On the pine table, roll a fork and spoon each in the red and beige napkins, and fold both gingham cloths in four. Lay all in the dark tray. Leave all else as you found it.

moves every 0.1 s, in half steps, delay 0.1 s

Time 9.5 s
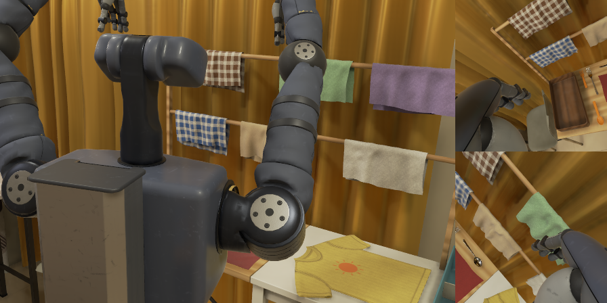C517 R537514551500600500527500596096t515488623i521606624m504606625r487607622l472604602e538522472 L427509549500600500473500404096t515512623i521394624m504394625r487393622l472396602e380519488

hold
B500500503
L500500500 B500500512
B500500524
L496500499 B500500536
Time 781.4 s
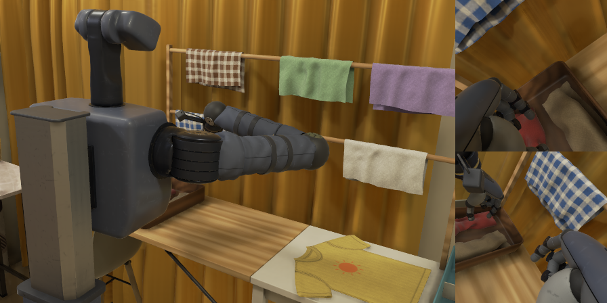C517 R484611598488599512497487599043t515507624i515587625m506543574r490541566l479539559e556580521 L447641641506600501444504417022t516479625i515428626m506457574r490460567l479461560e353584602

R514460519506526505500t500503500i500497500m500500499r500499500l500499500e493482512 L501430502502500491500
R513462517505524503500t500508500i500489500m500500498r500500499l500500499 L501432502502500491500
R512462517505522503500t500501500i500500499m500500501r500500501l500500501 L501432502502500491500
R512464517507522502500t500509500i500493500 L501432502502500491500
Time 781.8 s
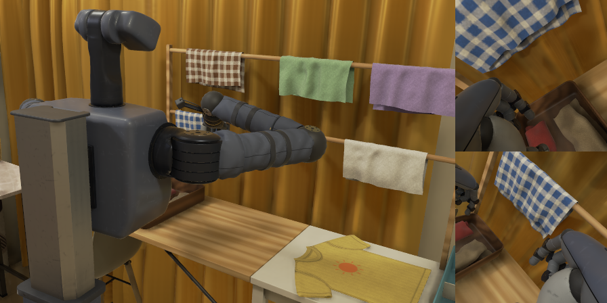C517 R487602602488598518517484597033t515514625i515580626m506544573r490540565l479539559e555577523 L447626642513599503445509417022t516479625i515428626m506457574r490460567l479461560e349579601

R512466517506520500500t500502500i500495500 L501432504503502491500e488474495
R512464519504520501500t500503500i500495500 L504426505503502491500
R513462523504520501500t500499500 L506420505503500491500
R514460525506520500500t500506499i500494499m500500499r500500499l500500499 L506418507503500491500
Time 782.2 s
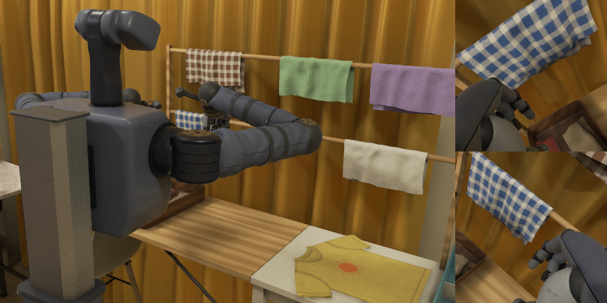C517 R490594607490597524532480593026t515518625i515575626m506543574r490540566l479539560e553573527 L448610643520598505445515418022t516479625i515428626m506457574r490460567l479461560e347574600

R513460523506522500500t500502500i500497500m500500499r501500500l501500500 L506418507503502491500
R511464524506520500500t500505499i500495499r500500499l500500499 L507422504503502491500
R511466522506518500500t501511498i501489498m500500497r500500497l500500498 L506426507503500491500
R510472518504516501500t500503500i500497500m500500501r499500500l500499500 L506436507504500493500
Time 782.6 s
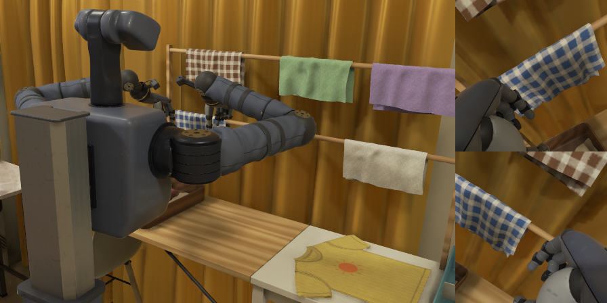C517 R493586613494595530546476586020t515522624i515571625m506543573r490540566l479539559e549568531 L450592644527596507446522419022t516479625i515428626m506457574r490460567l479461560e347569600

R509476516502512499500t499498501i499503501r500500501l500500501 L506446505505502494500e504480501
R506482513502508499500t499494501 L505462503
R504488507502506499500 L502476501501500498500
hold
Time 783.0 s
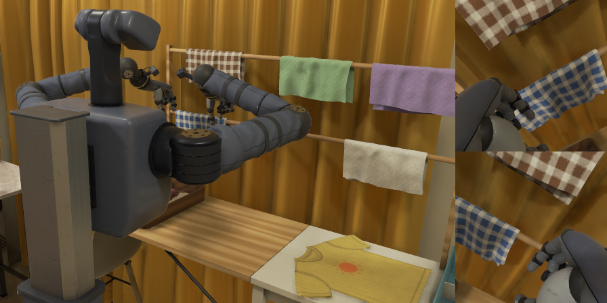C517 R495581616496595532553475581020t515522624i515571625m506543574r490540566l478539560e546565534 L451581645531595509446525420022t516479625i515428626m506457574r490460567l479461560e348566601

L500496500
L500500500
hold
L500500500
R500494500e501486498 L500494500
R500482500e501474498 L500482500e498482499
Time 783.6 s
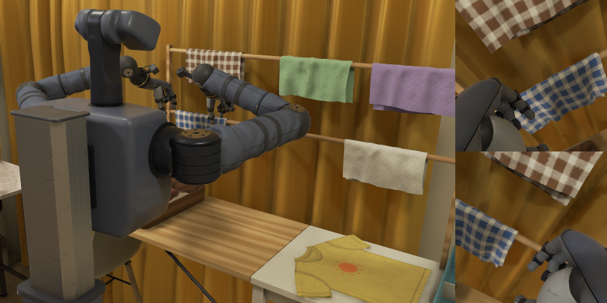C517 R495581616497595532554474580021t515522624i515572625m506543574r490540566l478539560e546565534 L451580645531595510446526420022t516479625i515428626m506457574r490460567l479461560e348565601

R500468500e500468500 L499468498e498468499
R499460498e500462500 L499458498e500460500
R499450498e498456501 L499450498e502456501
R500452500e498456501 L500452500e502458501
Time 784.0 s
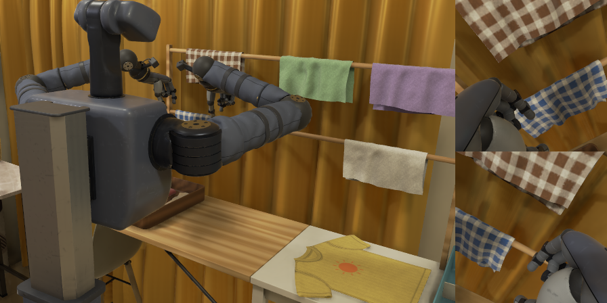C517 R495574616497595532554474580021t515522624i515572625m506543574r490540566l478539560e546558534 L451574645531595510446526420022t516479625i515428626m506457574r490460567l479461560e348559601

R500458500e500460500 L500456500e500460500
R500460500e500462500 L500460500e500462500
R500462500e500462500 L500464500e500464500
R500464500e500464500 L500466500e500464500
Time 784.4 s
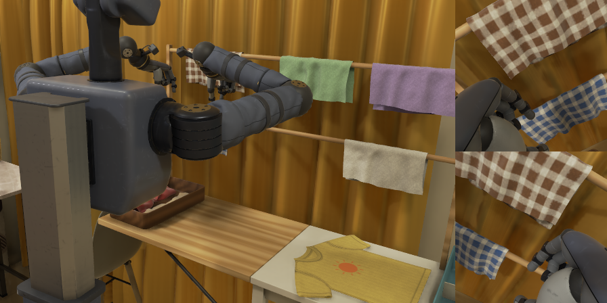C517 R495564616497595532554474580021t515522624i515572625m506543574r490540566l478539560e546548534 L451564645531595510446526420022t516479625i515428626m506457574r490460567l479461560e349550601

R500464500e500464500 L500464500e500462500
R499464498e500464500 L500464500e500462500
R499462498e500462500 L499462498e500464500
R500462500e500462500 L499462498e500464500
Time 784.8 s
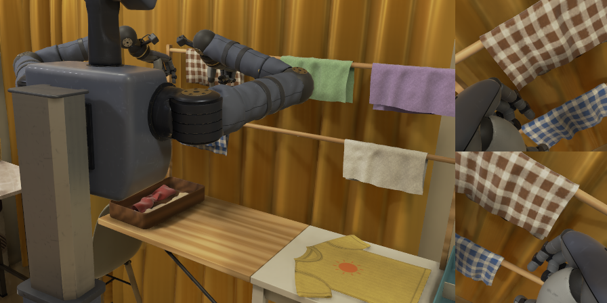C517 R495556616497595532554474580021t515522624i515572625m506543574r490540566l478539560e546540534 L451556646531595510446526420022t516479625i515428626m506457574r490460567l479461560e349542601

R500464500e500464500 L500464500e500462500
R500464500e500464500 L500464500e500462500
R500464500e500464500 L500462500e500464500
R500466500e502464499 L500466500e500466500
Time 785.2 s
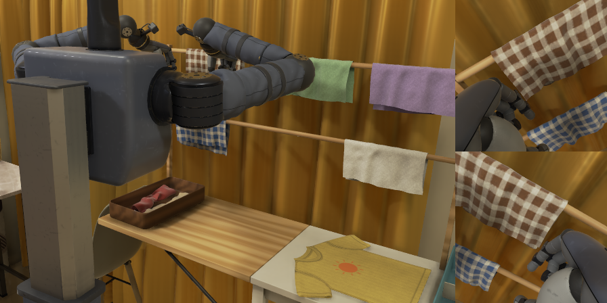C517 R495547616497595532554474580021t515522624i515572625m506543574r490540566l478539560e546532534 L451547645531595510446526420022t516479625i515428626m506457574r490460567l479461560e348533601

R500468500e502464499 L502470499e498464499
R501476498e502472499 L501476498e498468499
R501490498e502486499 L499488498e498484499
hold
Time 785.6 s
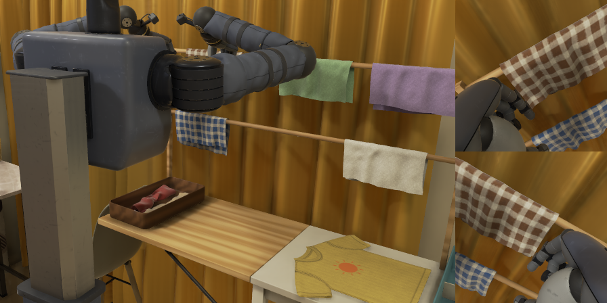C517 R495541616497595532554474580021t515522624i515572625m506543574r490540566l478539560e546524534 L451541645531595510446526420022t516479625i515428626m506457574r490460567l479461560e348526601

hold
hold
hold
R501492504 L503492503
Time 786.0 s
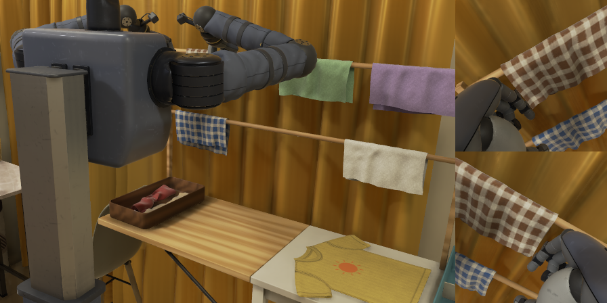C517 R495541616497595532554474580021t515522624i515572625m506543574r490540566l478539560e546524534 L451541645531595510446526420022t516479625i515428626m506457574r490460567l479461560e348525600

R504484507498500501500 L506484507498500501500
R508476514497500503500 L512476513496500501500
R511468522495500504500 L516468518496500501500
R514460527493500504500 L520462523497500503500
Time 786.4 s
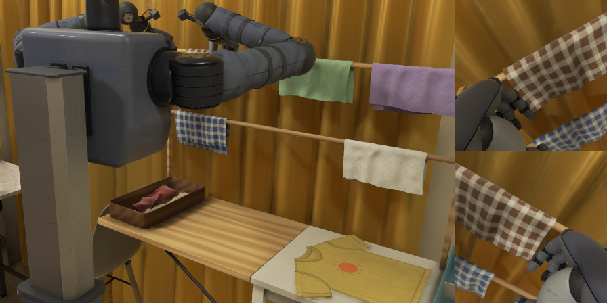C517 R496538618496595531554476581021t515522624i515572625m506543574r490540566l478539560e545523534 L452537647531595508446524419022t516479625i515428626m506457574r490460567l479461560e351524602

R517458528493500504500 L522458525495500504500
R517460530493500506500 L523458527497500503500
R519462530493500506500 L523462527497500503500
R517470528493500504500 L523470527497500503500
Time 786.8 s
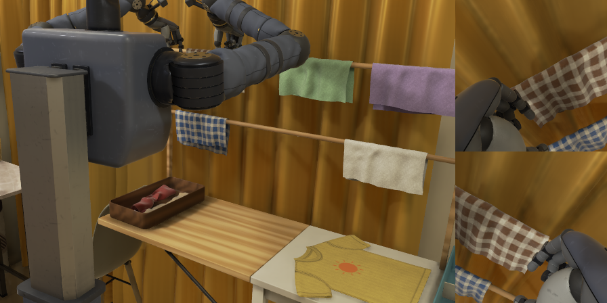C517 R499529624492596526555483582021t515522624i515572625m506543574r490540566l478539560e541518537 L457529652529596505446521419022t516479625i515428626m506457574r490460567l479461560e360519605

R517476528495500504500 L521478527497500503500
R517486528495500504500 L518486526497500503500
R519492528495500504500 L516492526496500501500
R519494528495500504500 L519494528496500501500
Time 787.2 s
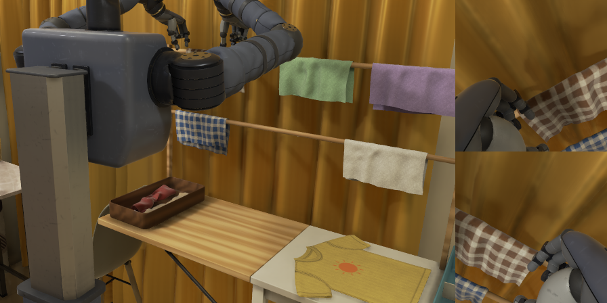C517 R503524630489597520555489583021t515522624i515572625m506543574r490540566l478539560e537515540 L462524658526597502445516418022t516479625i515428626m506457574r490460567l479461560e369516607

R521494529493500504500 L519494530497500503500
R521494529493500504500 L521494529497498503500e540484500
R521494529495502504500 L519496530
R516496526497502503500 L516496526499500502500
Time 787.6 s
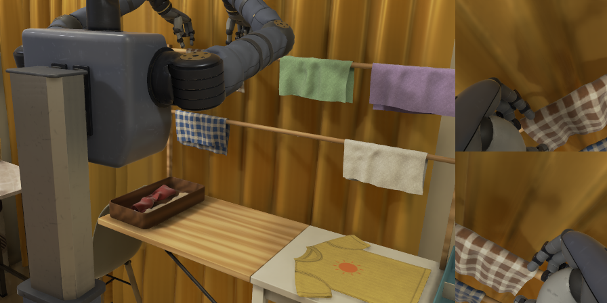C517 R508523637486598515555496583021t515522624i515572625m506543574r490540566l478539560e532513543 L466523665524597499445513418022t516479625i515428626m506457574r490460567l479461560e378513608

R513496521497500503500 L515496521
R511498515497500503500 L510496514498500501500
R507498508 L507498508
R503498503 L503498503
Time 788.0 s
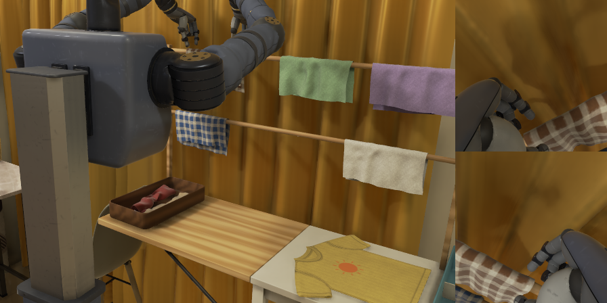C517 R511522642483598512556500583021t515522624i515572625m506543574r490540566l478539560e526511546 L469522670523597497445511417022t516479625i515428626m506457574r490460567l479461560e385512608

hold
hold
hold
R501502504505500496500t500504500i500496500 L499502502t500498500i500502500
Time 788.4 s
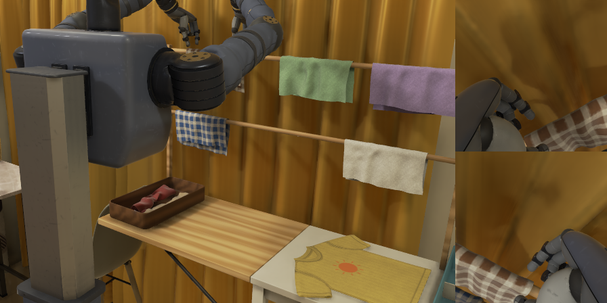C517 R511522642483598512556500583021t515522624i515572625m506543574r490540566l478539560e525511546 L469522670523597497445511417022t516479625i515428626m506457574r490460567l479461560e386512608

R500502506510500493500i501495499m500500499e514502492 L499502504
R501504510515500489500t500503500i500496500m500501500 L500502506499500502500
R502504512519500488500t500504499i500495499m500500499l501500499 L500502506
R503506510517500488500t501510498i501489498m500500497r500500497l501500497 L502504506498500501500
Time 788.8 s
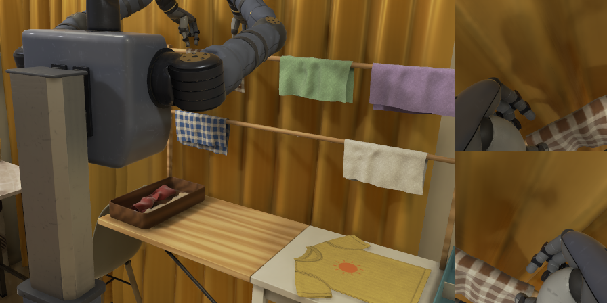C517 R511522644488597519555491583015t515525624i516568625m506543574r490540566l478539560e528512545 L469522671523597496445510417019t516477625i515429626m506457574r490460567l479461560e387512608

R502506506512500492500t500502500i500498500m500500501r500499500l501500500 L502506506
R499508504507500496500t501507499i501494499m500500499r500500499l500500499 L501504502498500501500
R499508502t499494501i499507501m500500502r500500502l500500502 L498504501
R500506500l500500501 L498504501
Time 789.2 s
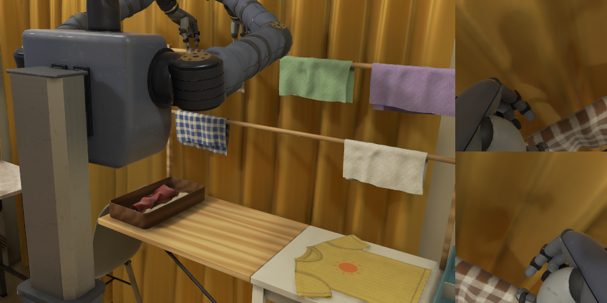C517 R512524646494596528555479581007t515531623i516563625m506543573r490540565l479539559e531514544 L469523672522597495445508417019t516477625i515429626m506457574r490460567l479461560e389512608

R499506498i499506501 L500506500499500502500
R499506498 L502506499
R502506499 L502506499
R502508499 L499508498
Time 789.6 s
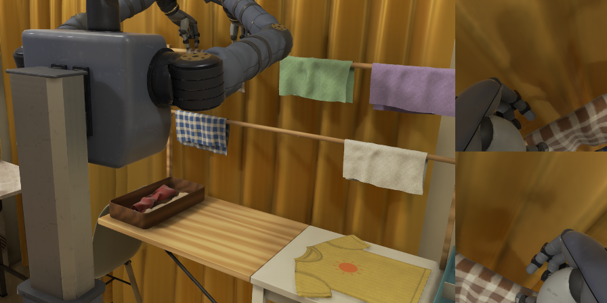C517 R512525646494596529554479581015t515526624i515568625m506543574r490540566l479539560e532515543 L469525672521598494444507417019t516477625i515429626m506457574r490460567l479461560e390512608

R498508499 L498508499
R497506497 L498508501
R499506496 L500510500
R499506498t501501501 L502510499
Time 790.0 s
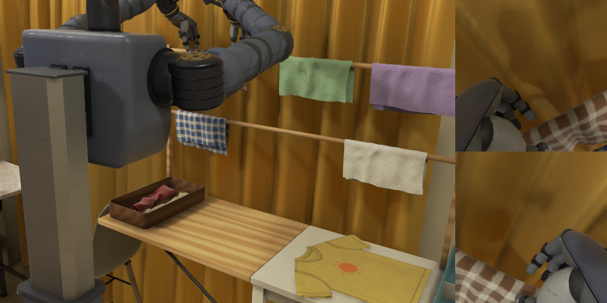C517 R512527646494596529554479581015t515525624i515568625m506543574r490540566l479539560e532516543 L469526672521598494444507417019t516477625i515429626m506457574r490460567l479461560e389513608

R500506500 L502508499
R500506500498500501500 L500506500
R500506500 L500506500
R500504500499500502500t500502499 L500506500
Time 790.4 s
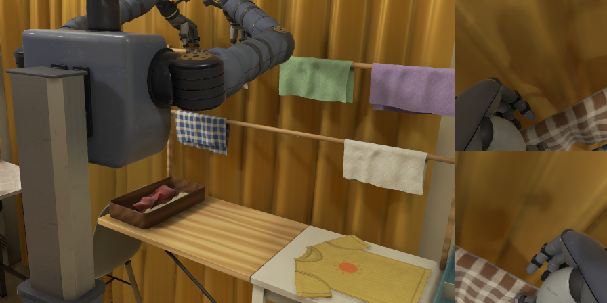C517 R512528645494596528555480581016t515525625i515568625m506543574r490540566l479539560e533517543 L469528672521598494444507417019t516477625i515429626m506457574r490460567l479461560e388514608

R500504500
Rt499501499 L500502500
hold
L500500500
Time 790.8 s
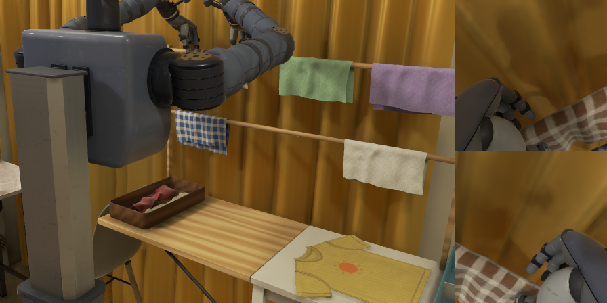C517 R511529645493596527555481581015t515526624i515568625m506543574r490540566l479539560e533517543 L469529672521598494444507417019t516477625i515429626m506457574r490460567l479461560e388515609

hold
hold
hold
hold
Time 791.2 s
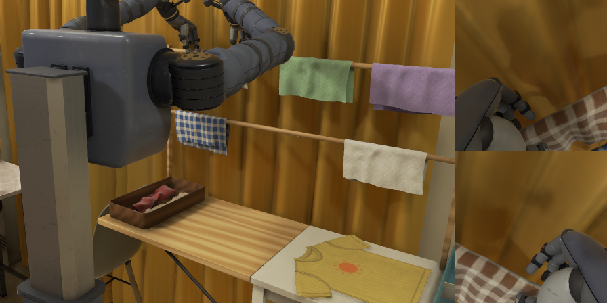C517 R511529645493596527555481581015t515525624i515568625m506543574r490540566l479539560e533517543 L469529672521598494444507417019t516477625i515429626m506457574r490460567l479461560e388515609

Rt500502500
hold
hold
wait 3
R500500500496500501500t500503500i500499500 Lt500497500i500503500
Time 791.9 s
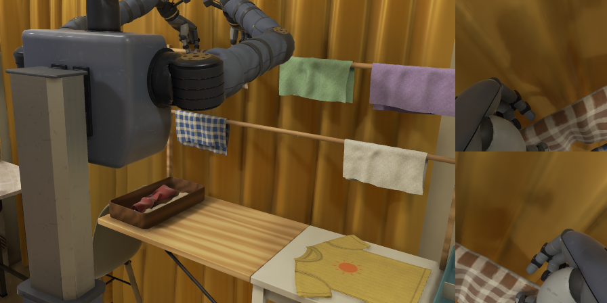C517 R511529645493596527555481581015t515526624i515568625m506543574r490540566l479539560e533517543 L469529672521598494444507417019t516477625i515429626m506457574r490460567l479461560e388515608

R500500500493500504500i500498500 L500502500498500501500t499494500i500506500
R500500500491500505500t501507499i501494499m500500498r500500498l500500499 Lt499498499i500502499
R499502498490500507500t500502500i500499500m500500501r499500500l501500500 L500502500498500501500t500493498i500507498m500500499r500500499l500500499
R499502498490500507500t500506499i500496499m500500499r500500499l500500499 Lt500499500i500501500m500500501
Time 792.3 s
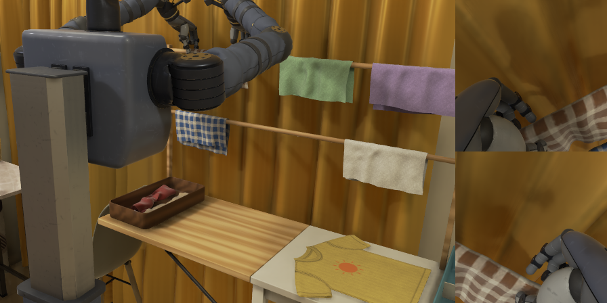C517 R511529645491597523555486582012t515527625i515566625m506543574r490540566l479539559e531517544 L469529672521598494444506417013t515473625i515433626m506457574r490460567l479461560e388515608

R499502498492500507500t500503500i499499501m500500501r500500501l500500501 Lt500495499i500505499m500500499
R499502498495500504500t500504500i500497500 Lt500500501i500500501m500500501
Rt500504500i500497500 Lt500496500i500504500l500500501
R500500500498500501500t500505500i501495500
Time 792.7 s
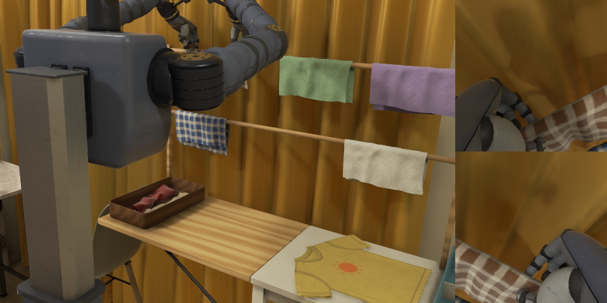C517 R511529644486598517556494583007t515531624i515563625m507543574r490540566l479539560e529516545 L469530672521598493444506417008t515469624i516436625m506457574r490460566l479461559e388515608

R500500500t500505500 Lt500495500i500505500
Rt500506500i501494500 Lt500495500i501505500
Rt500502499i501492499 Lt500494500i501506500
Rt500505499i500494499 Lt500493499i500502499
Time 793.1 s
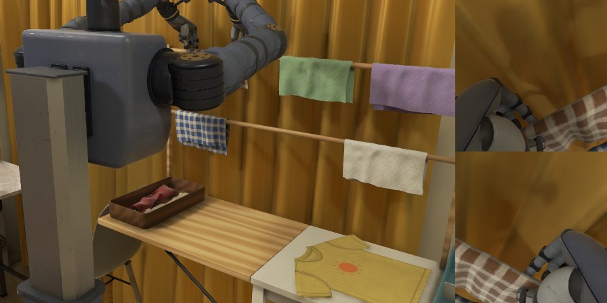C517 R511529644486598516556494583006t515532625i516562627m507543574r490540566l479539560e529515546 L469529672521598493444506417007t515468625i515437626m506457574r490460566l479461560e388515608

Rt500511497i501489497m500500499r500500499l500500499 Lt500494498i500507498
Rt501515496i502485495m500500497r500500497l501500497 Lt501489497i502512497m500500498r500500499l500500498
Rt501517495i503484494 Lt501485495i502516495m500500497r500500497l501500497
Rm500500497r500500497 L501502502t502484495i503517495m500500497
Rm500500497r500500497l501500497 Lt501484495m500500497r500500497l501499497
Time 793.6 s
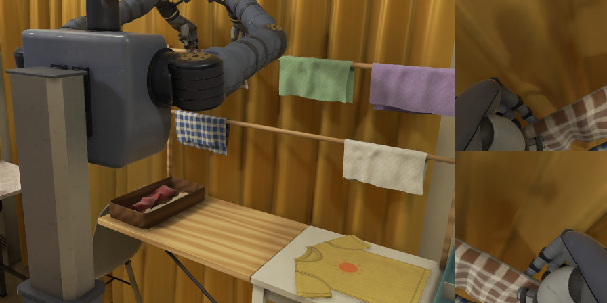C517 R511529644486598516556494583005t515532625i515562627m507544572r490540564l479539558e529515546 L469529672521598493444506417006t515468625i516438626m506456573r490460565l479461558e388515608

Rm500500497 Lm500500497r500500497
Ri502483495m500500497r500500497 Lm500500497l500500498
Rm500500497r500500497l500500498 Lm500500497r500500497l500500498
Rm500500497l500500498 Lm500500497l500500498
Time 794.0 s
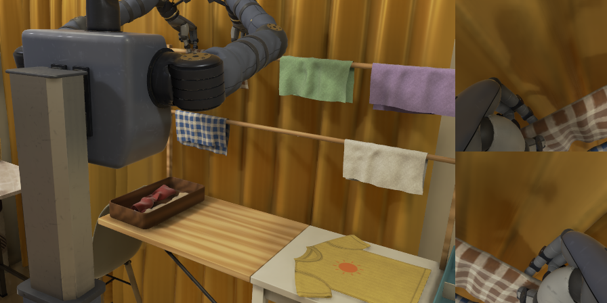C517 R511529644486598516556494583005t515533625i516562626m507544568r490540561l479539555e529515546 L469529672521598493444506417005t515467625i516438626m506456569r490460561l479460555e388515608

Rm500500497r500501497l500500498 Lm500500497r500499497l500499498
Rm500500497l500501498 Lm500500497l500499498
R500500500 L502500501m500500497l500499498
Rm500501498r500501499 L502498501m500500497r500499499l500499498
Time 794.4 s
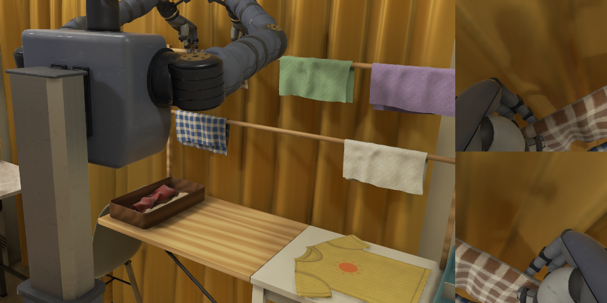C517 R511529644486598516556494583005t515533625i515562627m507544565r490540558l479540552e529515546 L469529672521598493444506417005t515467625i516438626m506456566r490459558l478459553e388515608

R500498500l500501499 L500496500m500499498
R500494500r499501499 L500494500500500500500r499499499
R500492500r499501499l500501499 L500492500r499499499
R500492500r499501499 L500490500
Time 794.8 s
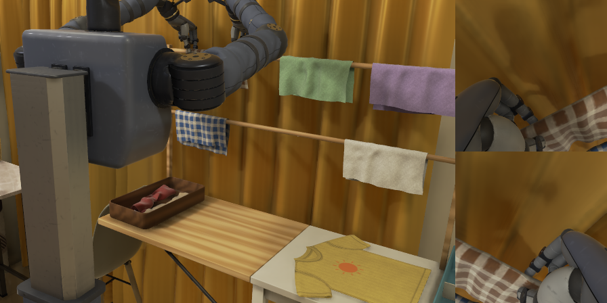C517 R511529644486598516556495583005t515533625i515562627m507545563r490541557l478541551e528515546 L469529672520598493445505417006t515468625i516439626m506455563r490459557l478458551e389515608

R500494500r500502499l500501500 L500492500r500498499
R500496500 L500494500
R500498500t501509498i502490497m500500501r500501501 Lt501488497i501510497r500499500
Rm500500502r500499502l501499502 L501504502t500493498i500506498m500500501r500501501l501500501
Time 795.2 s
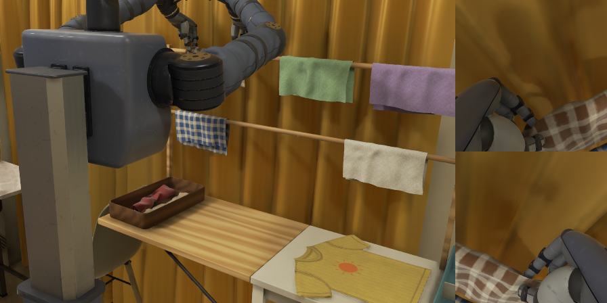C517 R511527644486598516556494583000t515538624i516558626m507545563r490543556l478542551e528514546 L469527672521598493444506417000t515463624i517444625m506455563r490457556l478458551e389513608

R501506502t500505498i501492497m500500503 Lt500494498i500505498m500500502r500501502l501501502
R501504502t500507498i501491497 L501506502t501493498i501506498
Rt500508497i501490496m499500500 L501504502t501492497i501507497
R501502502t501509497i502489496m500500499r500501499l500500499 Lt501491497i501508497m500500499r500499499l500499499
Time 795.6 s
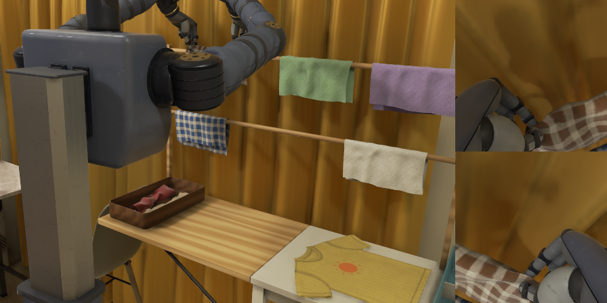C517 R511526644486598516556494583000t515540624i516556625m507545565r490542558l479541553e528514546 L469526672521598493444506417000t515461623i516445624m506455564r490458558l479459552e389513608

Rm500500498l500501499 L501504502r500499498
L501502502m500500498
R501500502r500500499 Ll500500499
Rm500500499l500500499 L501500502
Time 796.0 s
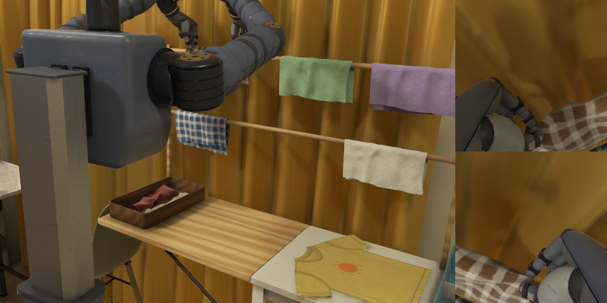C517 R511526644486598516556494583000t515540624i516556625m507545564r490543557l478542552e527514546 L469526672520598493444506417000t515460623i516445624m507455564r490457556l478458551e390513608

hold
R502498499
L500498500
R501498502
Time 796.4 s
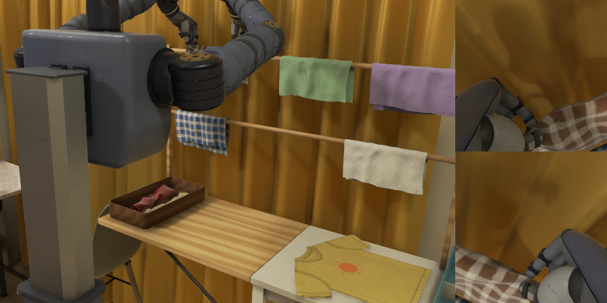C517 R511526644486598516556494583000t515540624i516555625m507545563r490543556l478542551e527514546 L469526672520598493444506417000t515460623i516445624m507455563r490457556l478458551e390513608

R501498502 L500498500
R500496500 L500496500
hold
R500496500 L502496499
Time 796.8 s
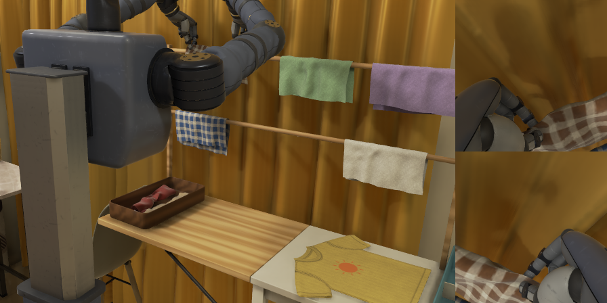C517 R511525644486598516556494583000t515540624i516555625m507545563r490543556l478542551e527513546 L469526672520598493445505417000t515460623i516445624m507455563r490457556l478458551e390513608

R500496500 L500494500
R499494498 L500494500
R499494498 L500494500
R500494500
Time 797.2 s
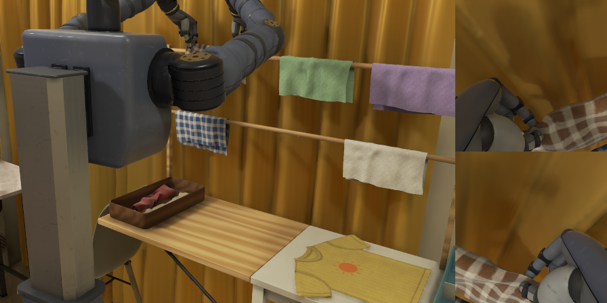C517 R511525644486598516556494583000t515540624i516555625m507545563r490543556l478542551e527513546 L469525672520598493445505417000t515460623i516445624m507455563r490457556l478458551e391512608

L499496498
hold
L500498500
hold
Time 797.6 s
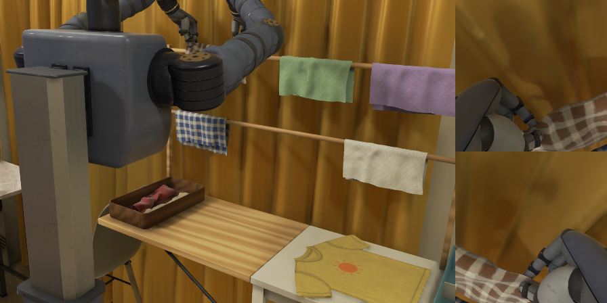C517 R511524645486598516556494583000t515540624i516555625m507545563r490543556l478542551e526512546 L469524672520598493444505417000t515460623i516445624m507455563r490457556l478458551e391512608

hold
hold
hold
hold
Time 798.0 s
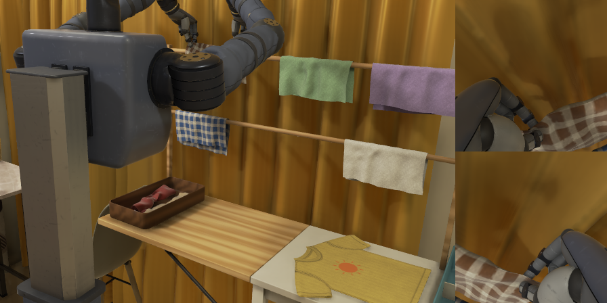C517 R511524645486598516556494583000t515540624i516555625m507545563r490543556l478542551e526512546 L469524672520598493444505417000t515460623i516445624m507455563r490457556l478458551e391512608

R499496498t501511496i502488496 L499496498t501490496i502510496
R499492498t501513496i502486495 L499492498t501488496i502512496
R498486499502500499500t501513495 L499488498502500499500
R497484497504500499500t501514495i502486494 L499484496504500499500i502512495
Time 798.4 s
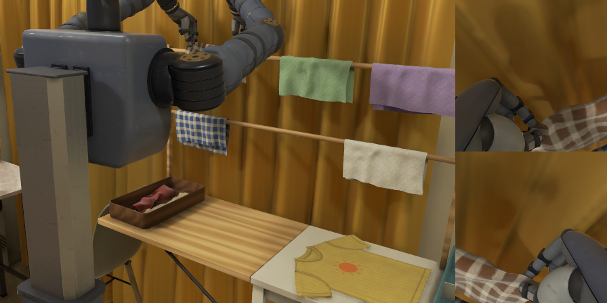C517 R511523644486598516556494583000t515540624i516555625m507545563r490543556l478542551e526512546 L469523672520598493445505417000t515460623i517446624m507455563r490457556l478458551e391511607

R496480495503500497500i503485494 L497480497503500497500t501486495i502513495e491488497
R498478494503500497500 L497478497503500497500
R496480495503500497500 L496480495503500497500
R497480497503500497500 L496480495503500497500t502486495
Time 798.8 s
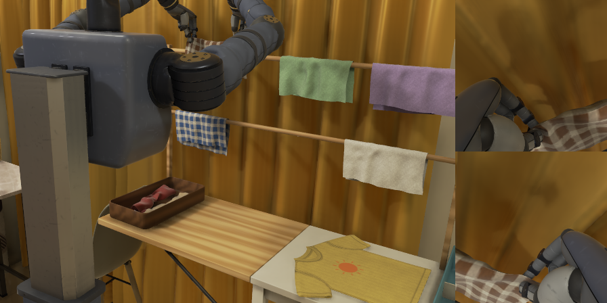C517 R510519644488597518556491583000t516540624i517555625m507545563r490543556l478542551e526510545 L469519672522597495445509417000t515460624i516446625m507455563r490457556l478458551e390509607

R496480495504500499500e504486493 L496480493504500499500
R495480491504500499500 L493480492504500499500
R493478485503500497500 L492480488503500497500
R490478482503500497500 L491478484503500497500
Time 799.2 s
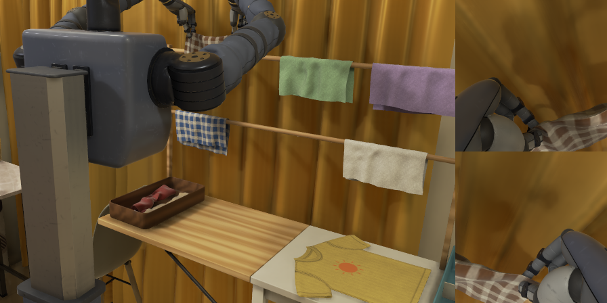C517 R509515643489597521555488582000t516540624i518555625m507545563r490543556l478542551e527507544 L468515671524597498445512417000t515460624i516446625m507455563r490457556l478458551e387508607

R488480483505500496500 L488478481503500497500
R486482481 L486482481503500497500
R485486479504500499500 L488486481503500497500
R487492479504500499500 L485490479504500499500
